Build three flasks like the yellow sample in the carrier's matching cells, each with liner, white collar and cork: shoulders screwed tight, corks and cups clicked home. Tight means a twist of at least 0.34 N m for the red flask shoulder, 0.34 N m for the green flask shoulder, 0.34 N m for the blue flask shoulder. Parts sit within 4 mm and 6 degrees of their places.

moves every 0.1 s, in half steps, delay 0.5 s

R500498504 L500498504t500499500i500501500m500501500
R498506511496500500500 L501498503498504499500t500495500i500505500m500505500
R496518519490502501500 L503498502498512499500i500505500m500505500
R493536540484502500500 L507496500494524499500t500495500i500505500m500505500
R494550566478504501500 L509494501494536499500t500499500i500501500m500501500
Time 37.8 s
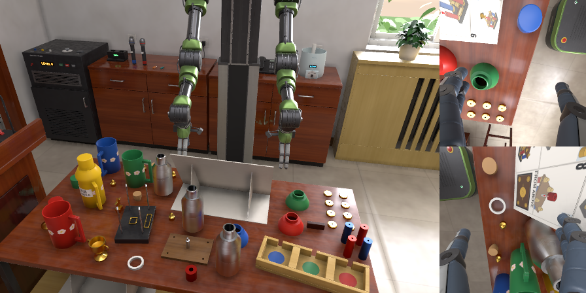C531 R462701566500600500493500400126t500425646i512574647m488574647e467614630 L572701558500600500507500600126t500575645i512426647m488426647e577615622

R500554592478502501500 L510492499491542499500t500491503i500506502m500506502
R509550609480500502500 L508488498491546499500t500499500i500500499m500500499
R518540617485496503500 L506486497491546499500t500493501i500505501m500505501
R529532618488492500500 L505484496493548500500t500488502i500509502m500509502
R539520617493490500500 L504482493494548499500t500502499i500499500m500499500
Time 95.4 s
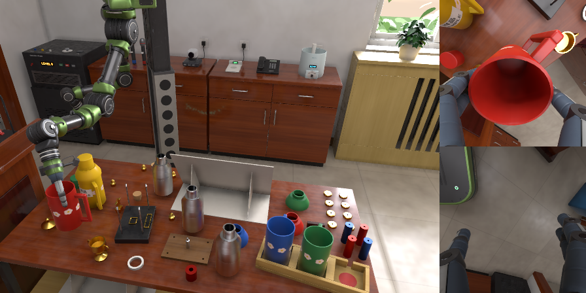C531 R279750707481598490415478453126t500425646i512574647m488574647e350679746 L363689475500600499556500417087t500550645i512446647m488447647e372647574

L636434516501454498500
L636438516500456500500
L636442516500456500500
L623448515500462500500
L601458512501468498500
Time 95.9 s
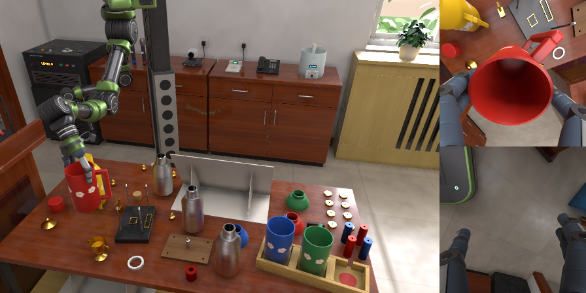C531 R279750707481598490415478453126t500425646i512574647m488574647e350679746 L384668478500600500580500440087t500550645i512446647m488447647e379643569

L570470510501480498500
hold
L516490505
hold
hold
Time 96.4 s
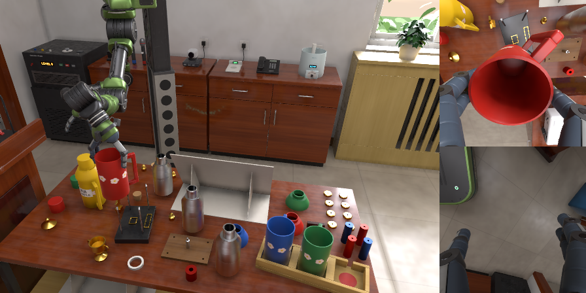C531 R279750707481598490415478453126t500425646i512574647m488574647e350679746 L411657480500600500595500468087t500550645i512446647m488447647e391637564

hold
hold
hold
B499500500
B496501499
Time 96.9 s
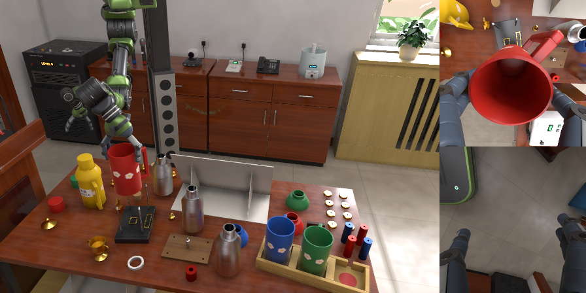C531 R279750707481598490415478453126t500425646i512574647m488574647e349679746 L420653481501600500597500477087t500550645i512446647m488447647e395635563

B491503497
B487505495
B482507494
B477508493
B472510492
B468511490
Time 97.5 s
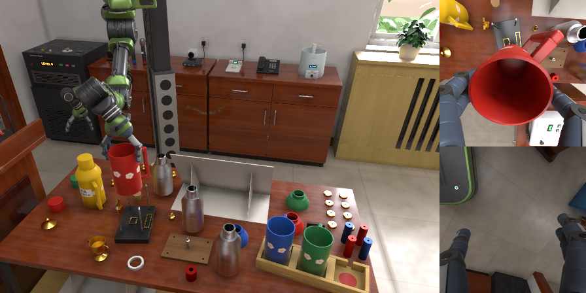C531 R280750707481598490415479453126t500425646i512574647m488574647e350679746 L420653481501600500597499477087t500550645i512446647m488447647e396635563

B464513488
B460514487
B457516486
B453517485
B449519484
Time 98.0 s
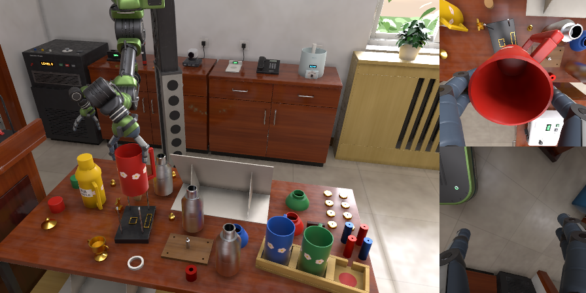C531 R292750710481598490413479455126t500425646i512574647m488574647e362679747 L427653480501600500597499474087t500550645i512446647m488447647e403635563

B445520483
B442521482
B439522480
B437523479
B435524479
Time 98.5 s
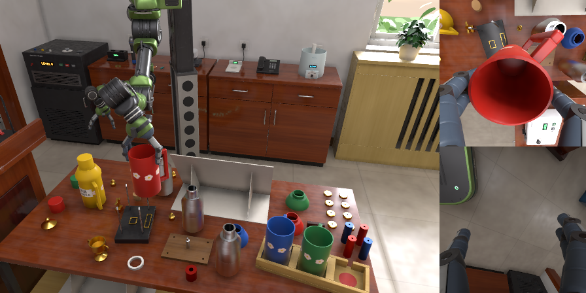C531 R316750714480598491411479459126t500425646i512574647m488574647e386679748 L439653479501600500595499469087t500550645i512446647m488447647e419635562

B432525479
B430526478
B428527477
B427527477
B426528476
